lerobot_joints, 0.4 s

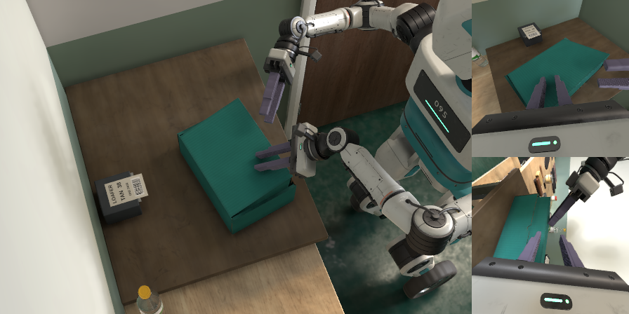R joints -13 43 23 120 -79 54 -125, 469 -260 179, 66 71 -23, 31 3 95, 49. L joints 100 6 -103 96 -127 54 80, 541 -151 158, 60 -43 -68, -51 -85 10, 24. Torso joints 341. Base. Camera 940 517 1722, -20 -40 -89, -90 44 0
{"right_j1.pos": -12.9, "right_j2.pos": 43.1, "right_j3.pos": 22.8, "right_j4.pos": 120.3, "right_j5.pos": -78.9, "right_j6.pos": 54.4, "right_j7.pos": -125.2, "right_grip.pos": 38, "left_j1.pos": 99.8, "left_j2.pos": 5.6, "left_j3.pos": -103.2, "left_j4.pos": 95.5, "left_j5.pos": -127.3, "left_j6.pos": 53.5, "left_j7.pos": 80.0, "left_grip.pos": 19, "t1.pos": 341.3, "forward.pos": 0.0, "left.pos": 0.0, "turn_left.pos": 0.0}

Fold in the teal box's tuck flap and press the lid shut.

{"right_j1.pos": -6.4, "right_j2.pos": 50.3, "right_j3.pos": 27.5, "right_j4.pos": 115.1, "right_j5.pos": -72.3, "right_j6.pos": 59.9, "right_j7.pos": -121.4, "right_grip.pos": 38, "left_j1.pos": 95.3, "left_j2.pos": 4.8, "left_j3.pos": -105.5, "left_j4.pos": 96.0, "left_j5.pos": -134.0, "left_j6.pos": 53.4, "left_j7.pos": 83.8, "left_grip.pos": 19, "t1.pos": 341.9, "forward.pos": -0.2, "left.pos": 0.0, "turn_left.pos": 0.0}
